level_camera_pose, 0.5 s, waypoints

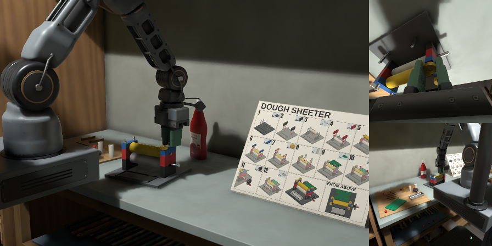R -35 374 1432, 0 100 0, 69 0 -73, 22. Base. Camera 483, 0 22 98, 100 0 0
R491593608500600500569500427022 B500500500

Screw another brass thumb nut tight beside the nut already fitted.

R491593608500600500569500428037
